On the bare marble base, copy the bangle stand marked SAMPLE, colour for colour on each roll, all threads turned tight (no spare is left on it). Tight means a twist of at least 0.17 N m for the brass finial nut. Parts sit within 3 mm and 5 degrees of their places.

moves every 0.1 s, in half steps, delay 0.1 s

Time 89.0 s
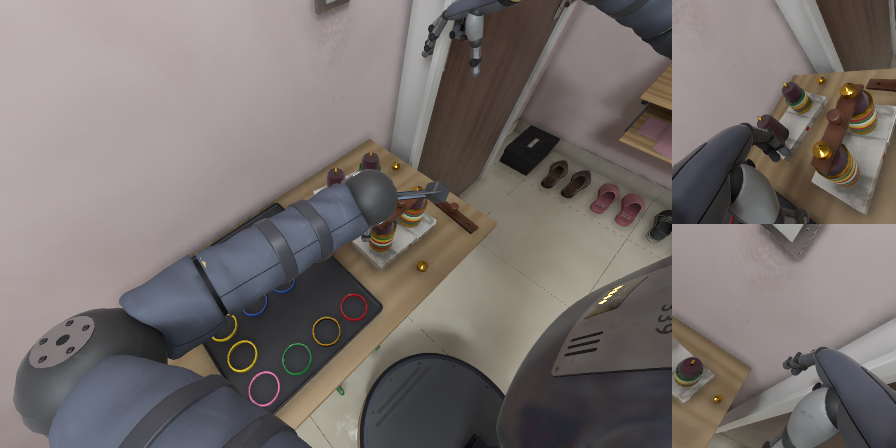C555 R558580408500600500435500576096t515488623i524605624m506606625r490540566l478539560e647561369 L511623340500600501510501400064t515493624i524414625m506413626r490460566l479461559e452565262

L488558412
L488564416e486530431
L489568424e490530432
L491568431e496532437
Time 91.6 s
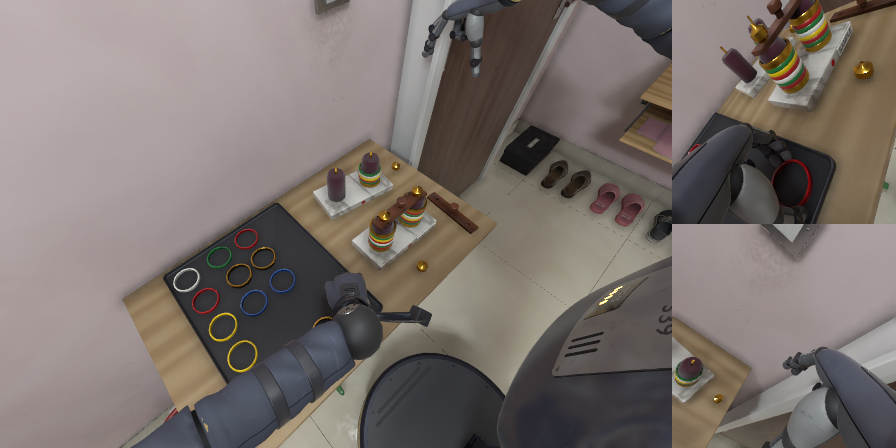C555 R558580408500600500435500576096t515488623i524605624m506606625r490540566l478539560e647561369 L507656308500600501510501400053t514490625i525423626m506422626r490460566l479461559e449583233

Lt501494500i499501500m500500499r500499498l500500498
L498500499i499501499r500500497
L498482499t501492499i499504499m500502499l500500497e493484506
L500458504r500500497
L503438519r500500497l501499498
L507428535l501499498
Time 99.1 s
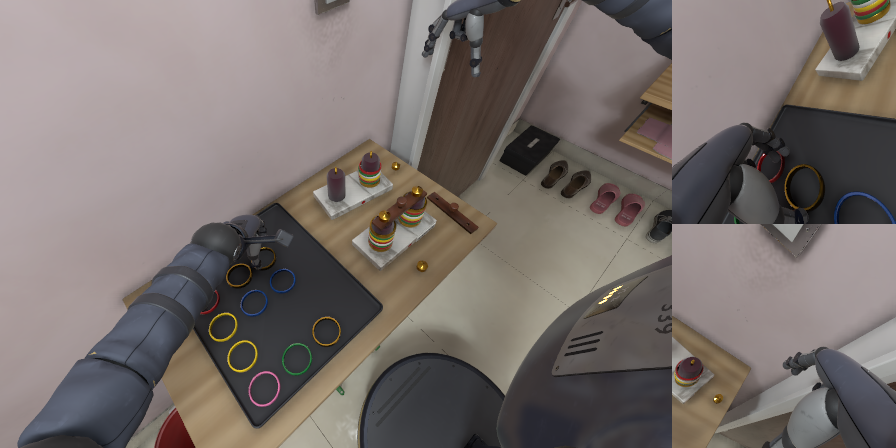C555 R558580408500600500435500576096t515488623i524605624m506606625r490540566l478539560e647561369 L453648338500600501510501400064t515493624i523414626m506414625r490460566l479461560e446572239

L502512501
L503524499
L503532499
L501532498
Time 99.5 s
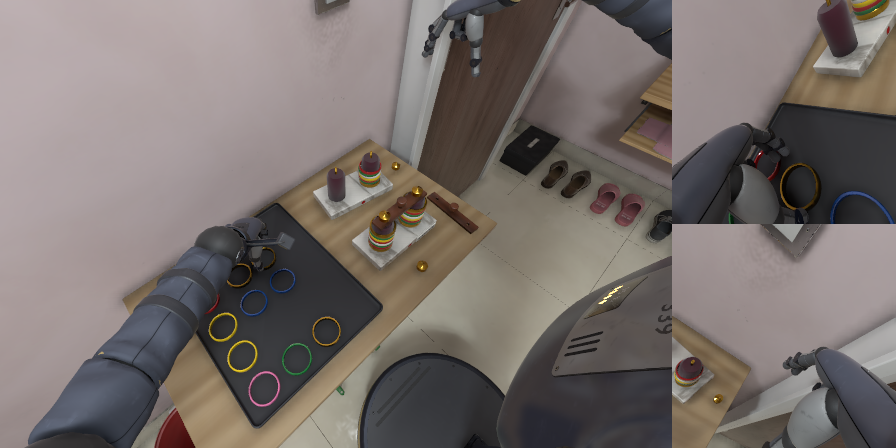C555 R558580408500600500435500576096t515488623i524605624m506606625r490540566l478539560e647561369 L453651338500600501510501400064t515493624i523414626m506414625r490460566l479461560e446573240

L500528500
L500520500
hold
hold
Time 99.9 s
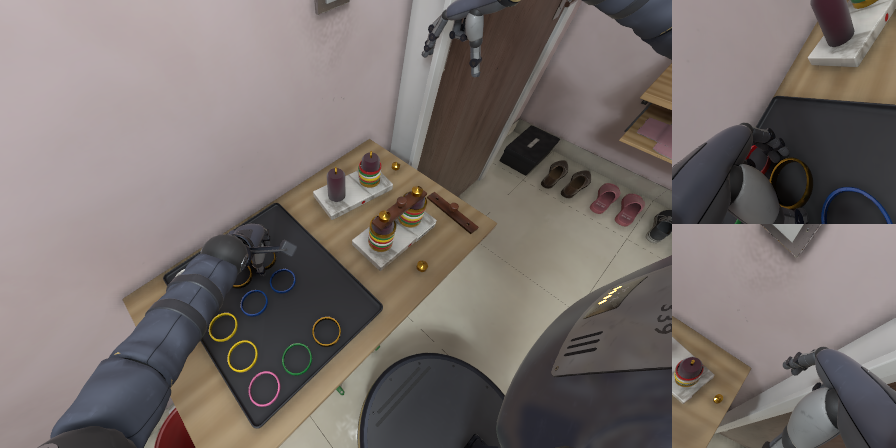C555 R558580408500600500435500576096t515488623i524605624m506606625r490540566l478539560e647561369 L453657338500600501510501400064t515493624i523414626m506414625r490460566l479461560e448576241

Lt500496500i500503500m500504500
L500502500t500488500i500511500m500512500
hold
Lt500488500i500511500m500512500
Lt501498500i500500499m500501500
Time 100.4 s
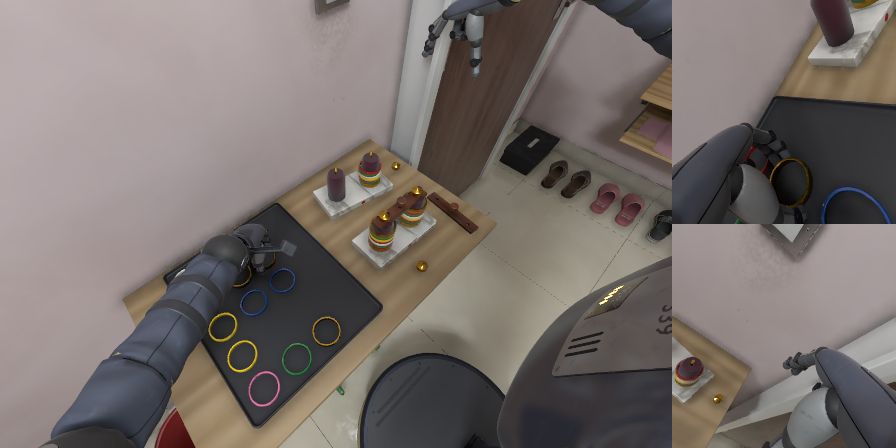C555 R558580408500600500435500576096t515488623i524605624m506606625r490540566l478539560e647561369 L454657338500600501510501400053t515489625i524421626m506421626r490460566l479461560e448577241

Lt501495499i500501499m500502499r500500498l500499498
L501500498m500501499r500500497l501500497
L503480499
L507458505t500493500i500503500m500504499r500500497l501500498
L521444522
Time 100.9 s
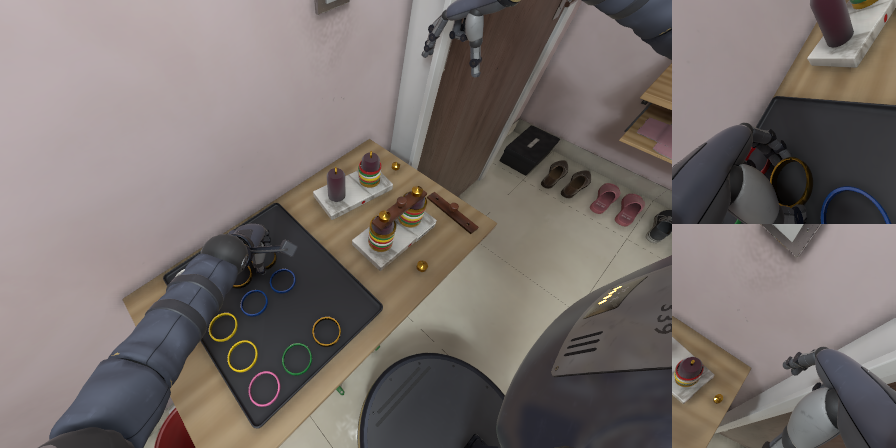C555 R558580408500600500435500576096t515488623i524605624m506606625r490540566l478539560e647561369 L454655338500600501510501400053t515489624i524421625m506421626r490460563l479461557e447576240

L543444536t500494500r500500497l500499498
L559444551e506482546
L566446559e511480559
L571446563r500499499l500499499
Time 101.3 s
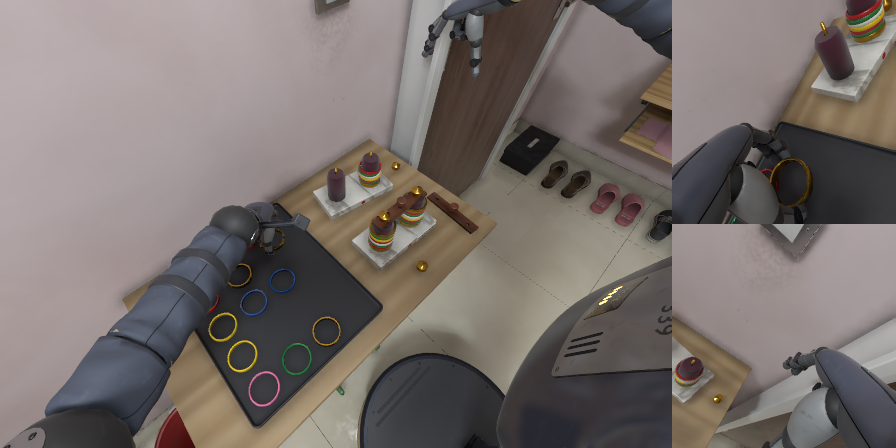C555 R558580408500600500435500576096t515488623i524605624m506606625r490540566l478539560e647561369 L462643345500600501510501400053t515489624i524421625m506421625r490460561l479460555e447572246

L571446563
L570448560
L569448562
L573452564e536478572
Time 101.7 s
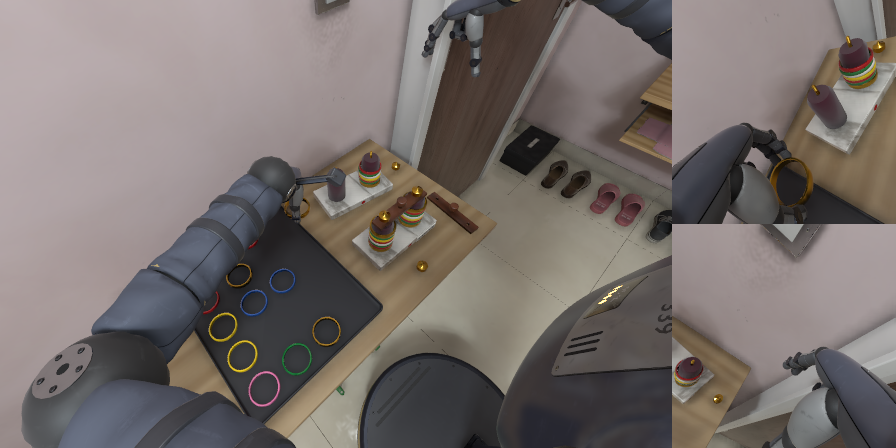C555 R558580408500600500435500576096t515488623i524605624m506606625r490540566l478539560e647561369 L477631359500600501510501400053t515489624i524421625m506421625r490459560l478459554e452569260

L575456565e544478575
L576464565e551482574
L577474568
L579486569500500500500
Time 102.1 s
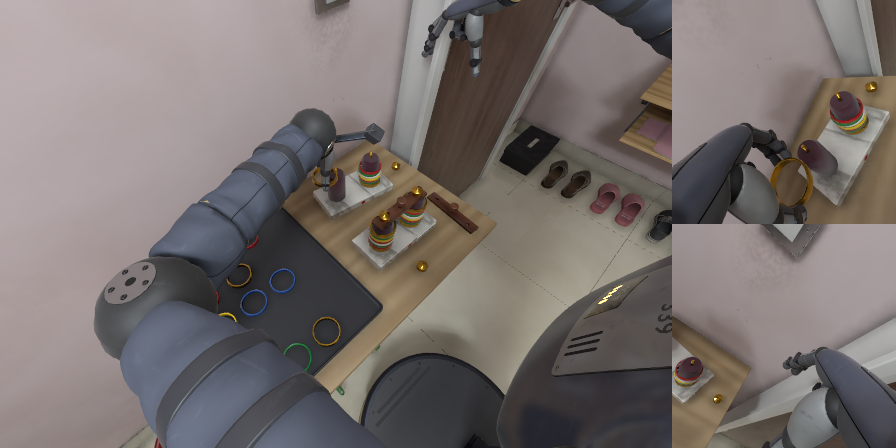C555 R558580408500600500435500576096t515488623i524605624m506606625r490540566l478539560e647561370 L494622374500600500510501400053t515489624i524421625m506421625r490459560l478459554e462565276

L579496569
L579508569
L575516565e592504559
L557518550
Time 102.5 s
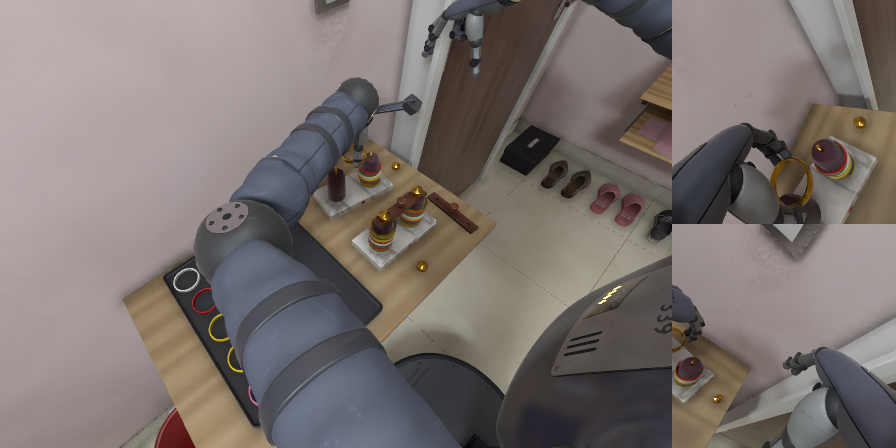C555 R558580408500600500435500576096t515488623i524605624m506606625r490540566l478539560e647561370 L511621389500600500510500400053t515489624i524421625m506421625r490459560l478459554e479565292

L536514533
L517510516
hold
hold
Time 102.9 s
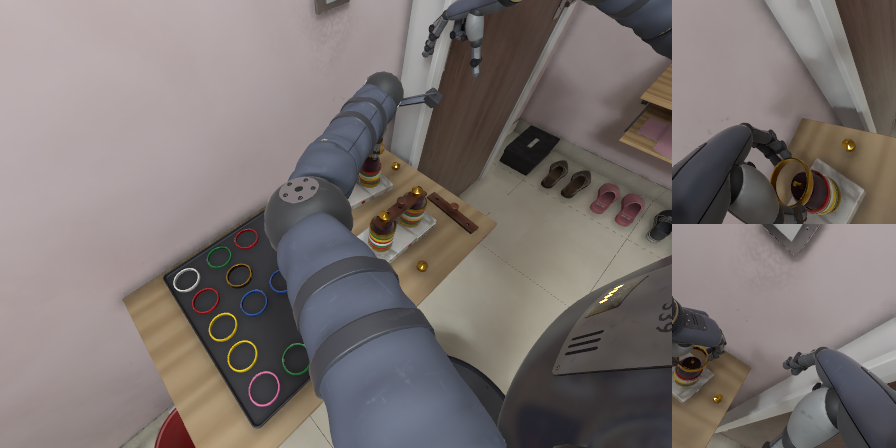C555 R559580408500600500435500576096t515488623i524605624m506606625r490540566l478539560e647561370 L520624397500600500510500400053t515489624i524421625m506421625r490459560l478459554e492566298

hold
L498516499
L497536501
L497548501
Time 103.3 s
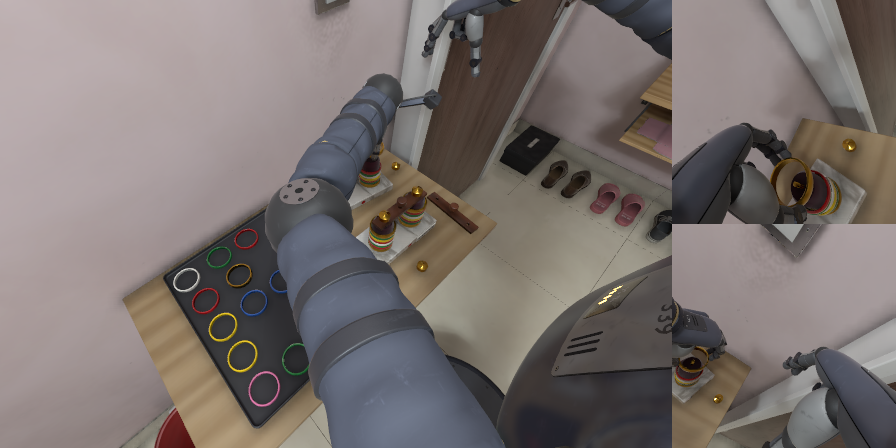C555 R558580408500600500435500576096t515488623i524605624m506606625r490540566l478539560e647561369 L520626397500600500510500400053t515489624i524421625m506421625r490459560l478459554e493567298

L500550500
L500540500500500500500
L500526500
L501512498
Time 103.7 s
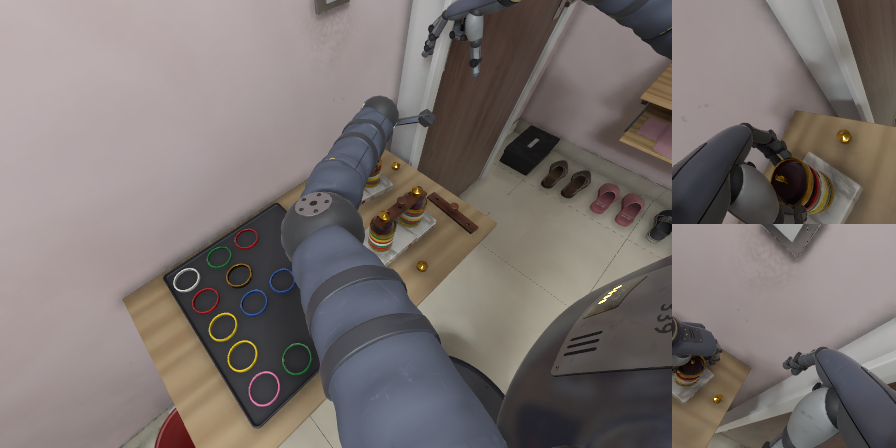C555 R558580408500600500435500576096t515488623i524605624m506606625r490540566l478539560e647561369 L520636397500600500510500400053t515489624i524421625m506421625r490459560l478459554e496572298

hold
hold
Lt500495500i499502500m500502500
Lt500498500i500501500m500501500
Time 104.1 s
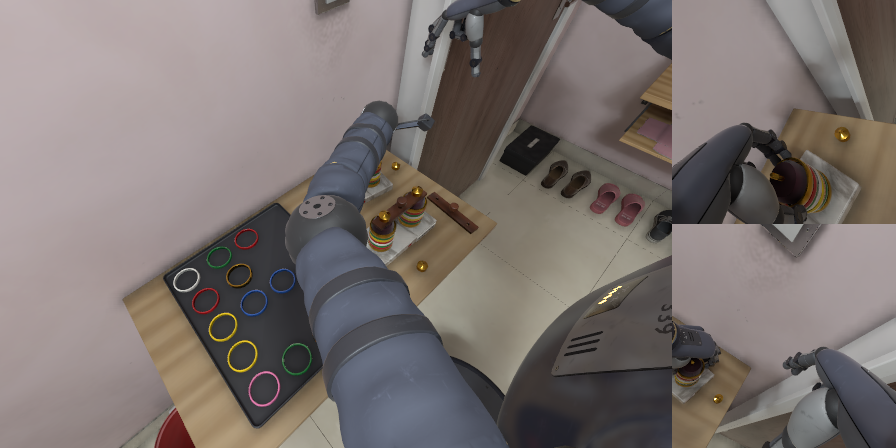C555 R558580408500600500435500576096t515488623i524605624m506606625r490540566l478539560e647561369 L520637397500600500510500400053t515489624i524421625m506421625r490459560l478459554e497573298

Lt500501500i500499500m500499500
Lt500502500i500498500m500498500
Lt500503500i500496500m500496500
Lt500504500i500495500m500496500
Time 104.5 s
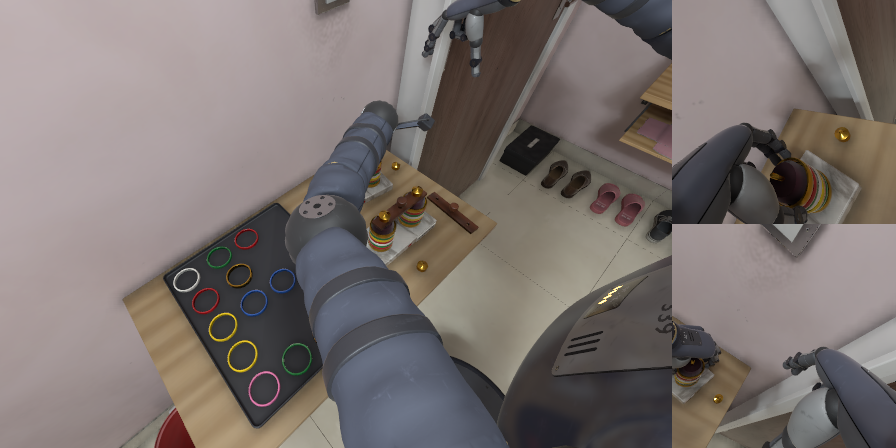C555 R558580408500600500435500576096t515488623i524605624m506606625r490540566l478539560e647561369 L520637397500600500510500400056t515491624i524419625m506419626r490459560l478459554e497573298

Lt500503500i500495500m500495500r500500502l500501502
Lt500501500r500502503l501502503
L500496500r500502503
L500474500t500499500r500501503l501501503
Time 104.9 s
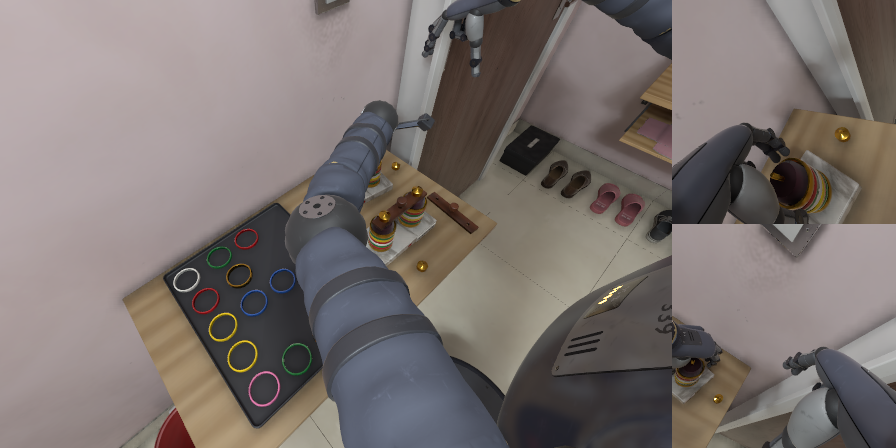C555 R558580408500600500435500576096t515488623i524605624m506606625r490540566l478539560e647561369 L520637397500600500510500400064t515494624i524414625m506414625r490460562l479461556e497573298

L495448496l500500502e474470500
L475440478501500498500e441466485
L451444457500500496500r500499501l500500501e415472466
L430458440r500499501l500500501e401480447
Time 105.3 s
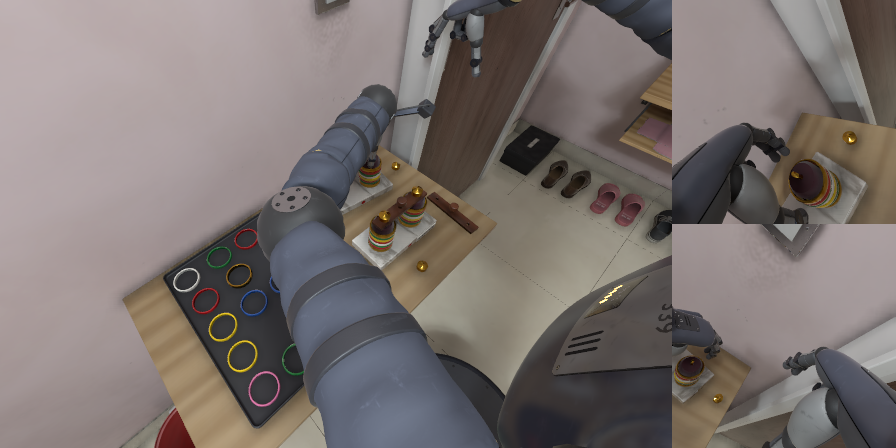C555 R559581408500600500435500576096t515488623i524605624m506606625r490540566l478539560e647561370 L516627394500600501510501400064t515493624i524414625m506414625r490461564l479461558e490568297

L419474430500500496500r500499501
L416492427501500494500r500500501
L417502425499500493500
L417514425499500493500e428506419
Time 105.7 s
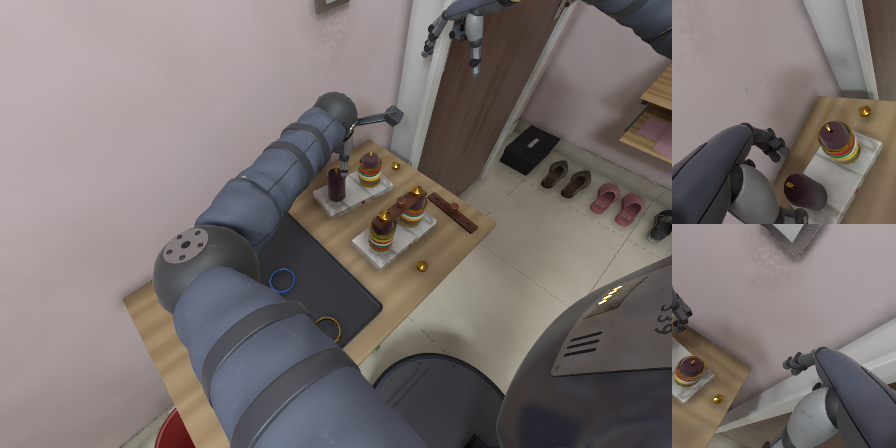C555 R558580408500600500435500576096t515488623i524605624m506606625r490540566l478539560e647561369 L499622379504600502510501400064t515493624i524414625m506414625r490460566l479461559e469566283

L416520427501500494500e437506419
L417528430501500494500e448512419
L419534430e456512420
L421536431500500496500
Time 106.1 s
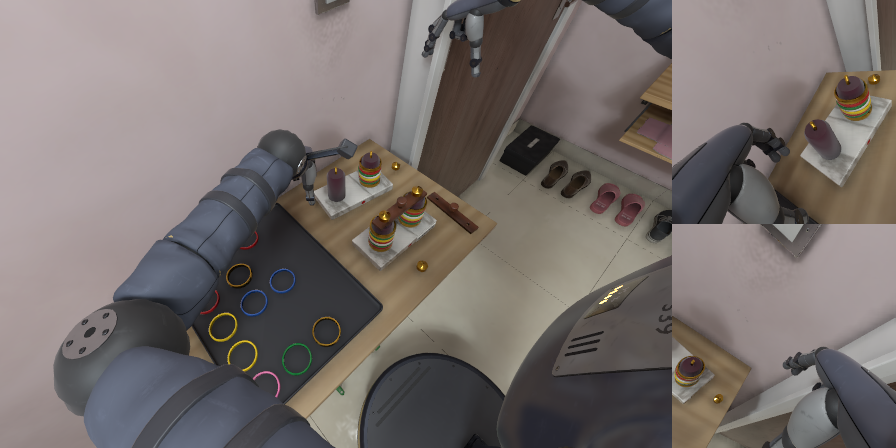C555 R558580408500600500435500576096t515488623i524605624m506606625r490540566l478539560e647561369 L481627364508600502510501401064t515493624i524414625m506414625r490460566l479461559e455568265

L423538432501500494500
L423540432501500494500
L421540431500500496500
L421540431500500496500e485504435
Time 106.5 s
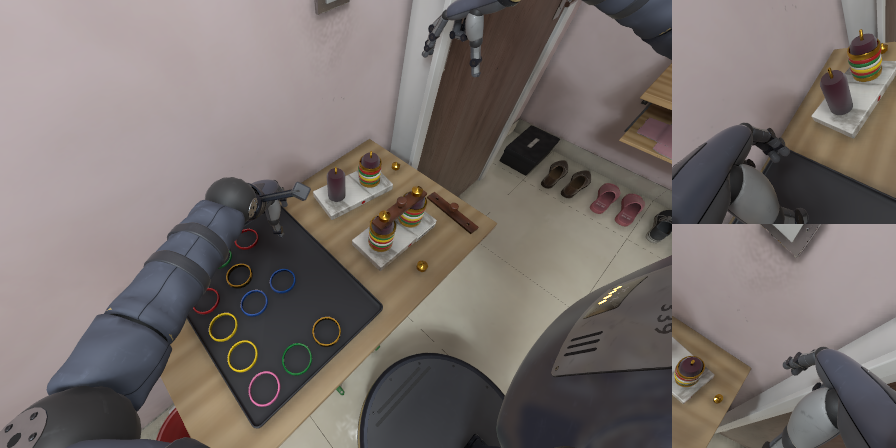C555 R558580408500600500435500576096t515488623i524605624m506606625r490540566l478539560e647561369 L466634351511599503510501401064t515493624i524414625m506414625r490460566l479461559e448571248

L423540432500500496500e488502436
L423538432500500496500e492506442
L425538435500500496500
L441528449502500496500
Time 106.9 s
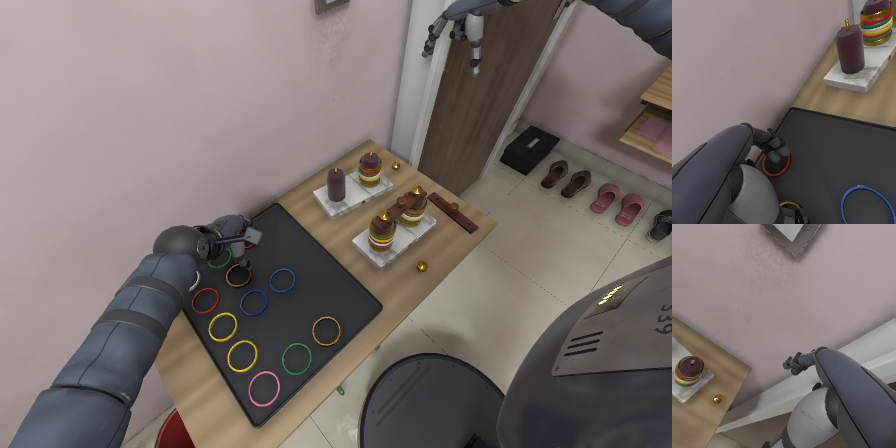C555 R558580408500600500435500576096t515488623i524605624m506606625r490540566l478539560e647561369 L447644334515599503510501401064t515493624i524414625m506414625r490460566l479461559e445572234

L460520466
L481510483
L495502496498500499500
hold
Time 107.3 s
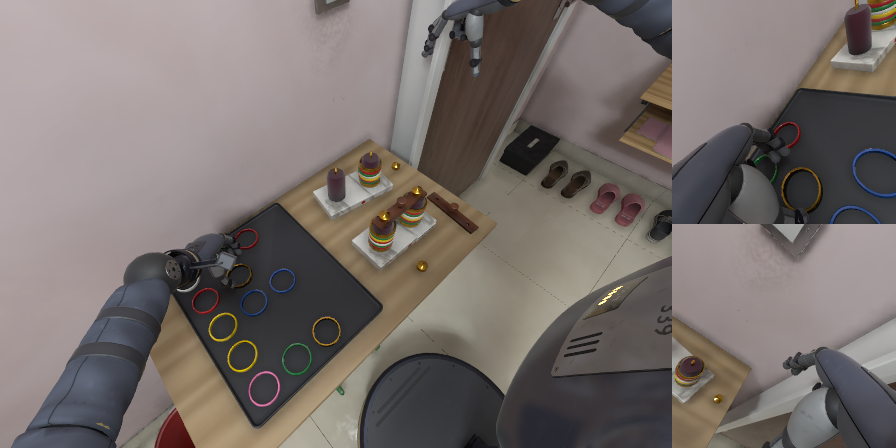C555 R558580408500600500435500576096t515488623i524605624m506606625r490540566l478539560e647561369 L440648327517599503510502401064t515493624i524414625m506414625r490460566l479461559e445575228

hold
L503512499
L504526500
L504532500
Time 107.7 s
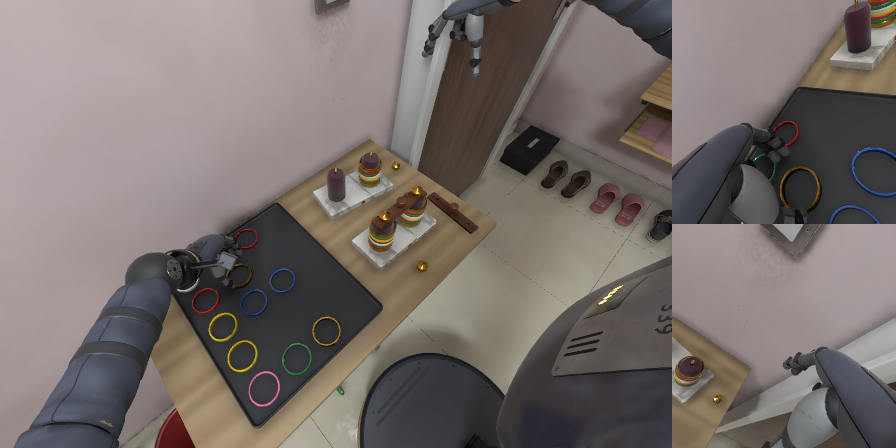C555 R558580408500600500435500576096t515488623i524605624m506606625r490540566l478539560e647561369 L440649327517599503510501401064t515493624i524414625m506414625r490460566l479461559e445575228

L500532500
L500526500
L500520500
L500508500
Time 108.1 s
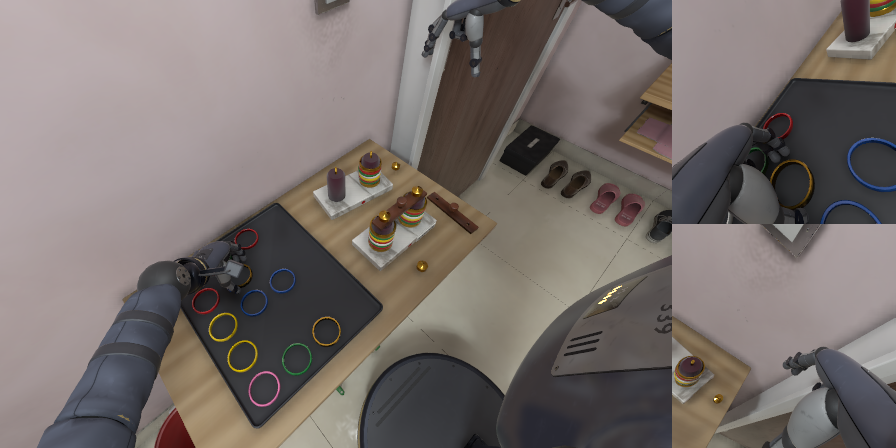C555 R558580408500600500435500576096t515488623i524605624m506606625r490540566l478539560e647561370 L441656327517599503510501401064t515493624i524414625m506414625r490460566l479461559e447579229

hold
L501502498
hold
Lt500496500i500504500m500504500
Lt500488500i500512500m500512500
Lt500488500
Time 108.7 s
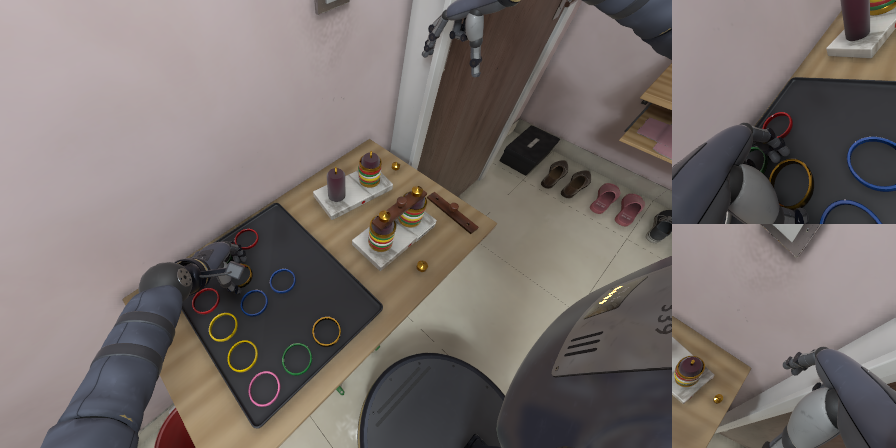C555 R558580408500600500435500576096t515488623i524605624m506606625r490540566l478539560e647561369 L441656327517599503510501401064t515493624i524414625m506414625r490460566l479461559e447579230

Lt500489500m500512500
Lt501498500i499501500m500500499
Lt501495499i499502499m500501499r500499498l500499498
L501500498r500500497l501500497
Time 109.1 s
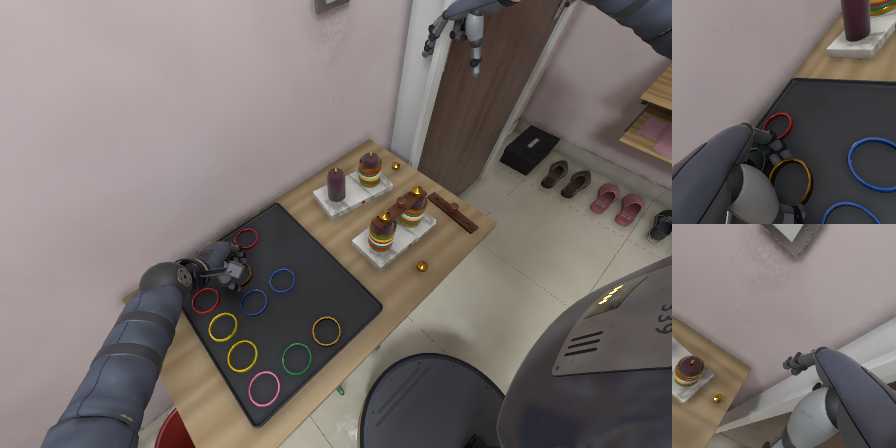C555 R558580408500600500435500576096t515488623i524605624m506606625r490540566l478539560e647561369 L441656327517599503510502401053t514488625i524421626m507420626r490460566l479461559e447579230

L502480501l501500497
L506458507r500500497l501500498e491474496
L522448525e491468507
L543450542501498498500r500499498l500499498
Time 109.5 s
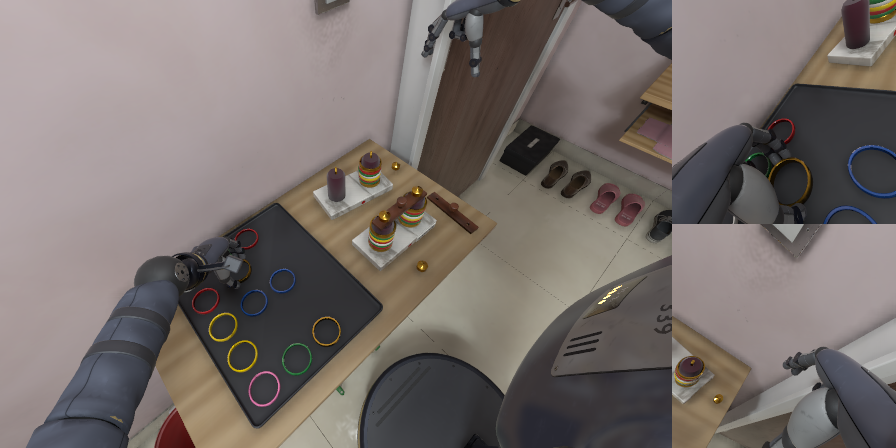C555 R558580408500600500435500576096t515488623i524605624m506606625r490540566l478539560e647561370 L441652328517599503510501401054t515488624i524420625m507419625r491460563l479461556e446577229

L560454558499494497500t500494500i500503500m500504500r500499498
L568458569498494499500
L570458571498494499500
L570458569499494497500e510486568
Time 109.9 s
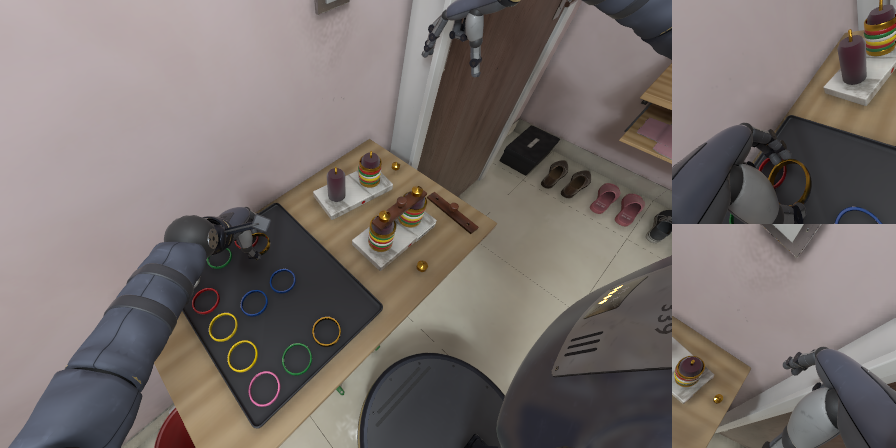C555 R558580408500600500435500576096t515488623i524605624m506606625r490540566l478539560e647561369 L455641341518598503514500401052t515488624i524421625m507419626r491459560l479460554e446573237

L570458569499494497500
L570458569500494500500
L572460570500494500500
L572462570501494498500
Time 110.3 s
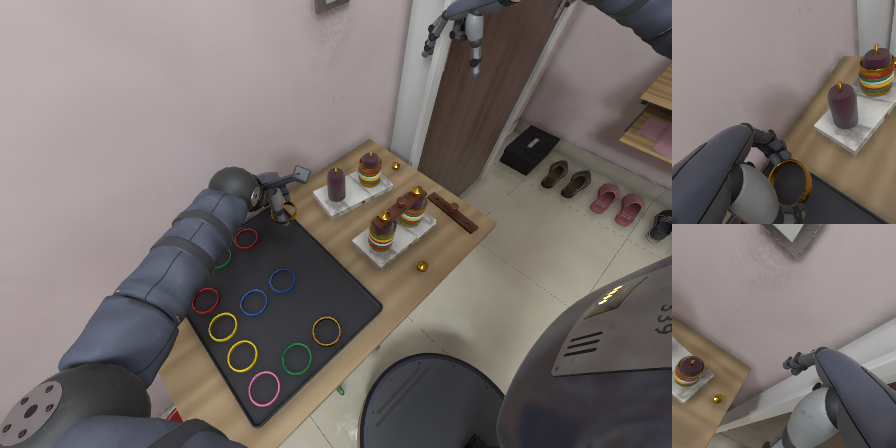C555 R558580408500600500435500576096t515488623i524605624m506606625r490540566l478539560e647561369 L470632357519598503518499402052t515488624i524421625m507419626r491459560l479460554e449570252

L571466572499494497500e537488577
L571470572498494499500e543482582
L574478571500494500500
L570484569501494498500
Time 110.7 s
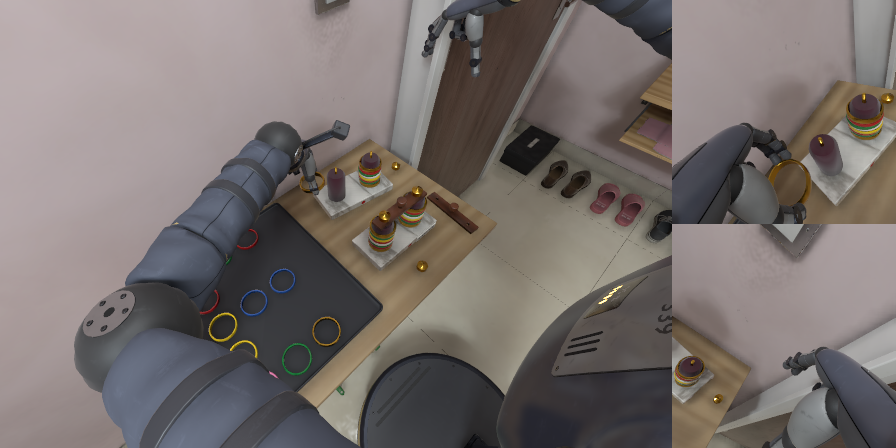C555 R558580408500600500435500576096t515488623i524605624m506606625r490540566l478539560e647561369 L486625373520598503523498403052t515488624i524421625m507419626r491459560l479460554e457568269

L555494554501494498500
L537502535500496500500
L519504517
hold
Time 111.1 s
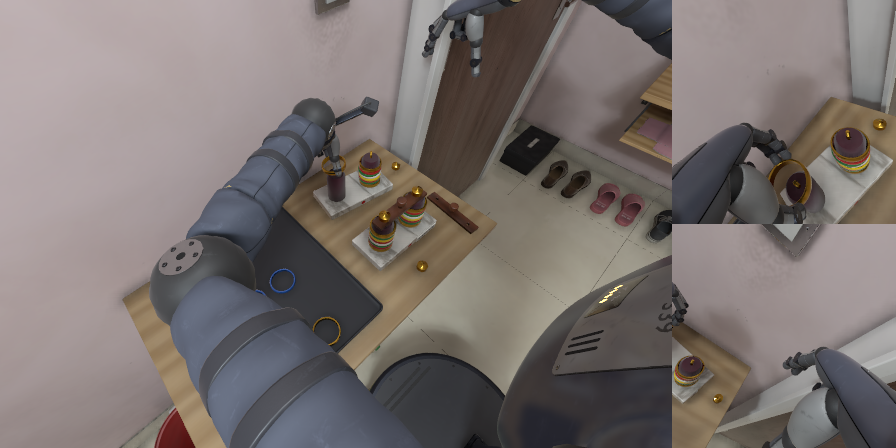C555 R558580408500600500435500576096t515488623i524605624m506606625r490540566l478539560e647561369 L497624383521598503526497403052t515488624i524421625m507419626r491459560l479460554e467568281

hold
hold
L501518498
L503538499
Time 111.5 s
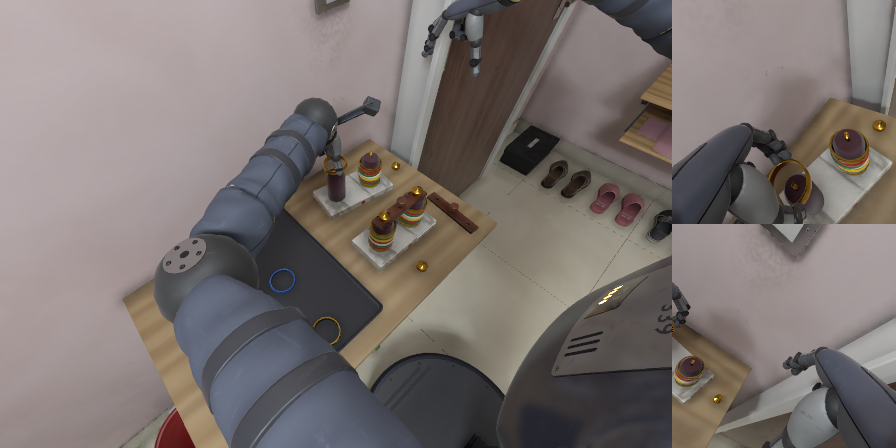C555 R558580408500600500435500576096t515488623i524605624m506606625r490540566l478539560e647561369 L498624384521598503526498403052t515488624i524421625m507419626r491459560l479460554e468568282

L503554499e512522503
L500558500e512520503
L500562500e516528503
L500560500
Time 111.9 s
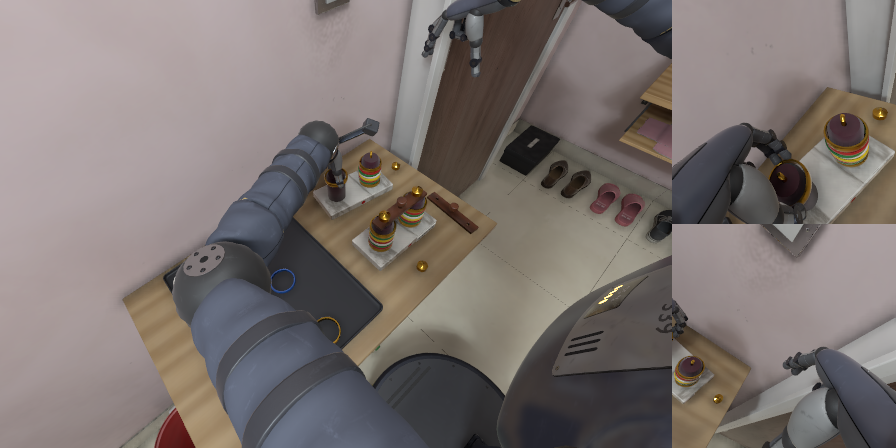C555 R558581408500600500435500576096t515488623i524605624m506606625r490540566l478539560e647561369 L498637383521598503526498403052t515488624i524421625m507419626r491459560l479460554e470573282

L501560498
L500554500
L500540500
L498526499
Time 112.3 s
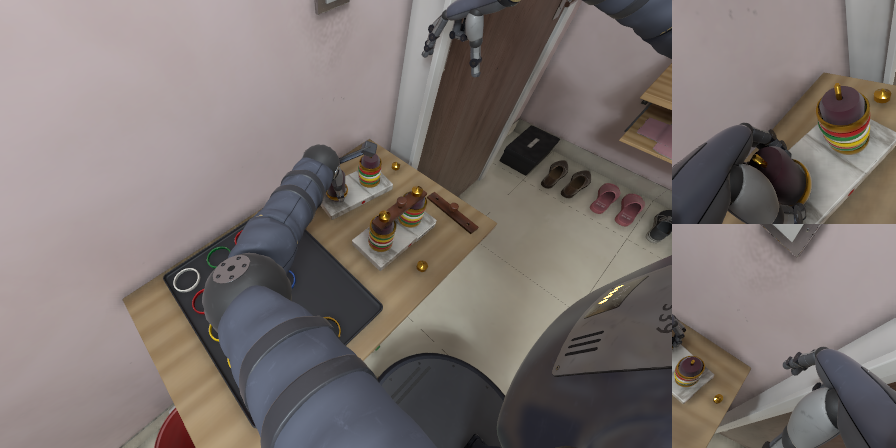C555 R558580408500600500435500576096t515488623i524605624m506606625r490540566l478539560e647561369 L498649384521598503526498403052t515488624i524421625m507419626r491459560l479460554e475580283

L500512500
hold
L501502498
hold
Lt500495500i500502500m500503499
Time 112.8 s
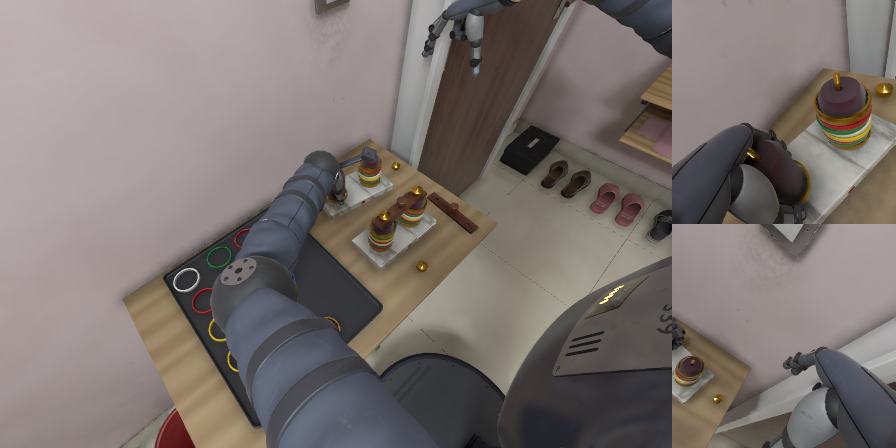C555 R558580408500600500435500576096t515488623i524605624m506606625r490540566l478539560e647561369 L498651384521598503526498403052t515488624i524421625m507420626r491459560l479460554e476581283

Lt500498500i500501500m500501500
Lt500501500i500499500m500499500
L500500500t500502500i500498500m500498500
Lt500503500i500496500m500496500
